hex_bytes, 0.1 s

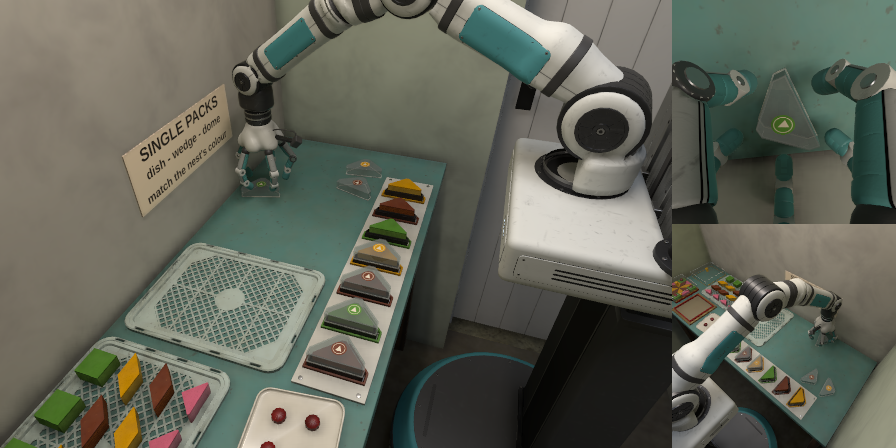R -175 610 956, 1 100 -1, -99 1 -16, 79, tips 0 -48 146, 46 -14 146, 28 38 147, -28 38 146, -46 -15 147. Base. Camera 662, 0 62 78, 100 0 0

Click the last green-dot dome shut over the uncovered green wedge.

7E880781A8027F67E77F9800800800800800800800800800800800800800800800800800800
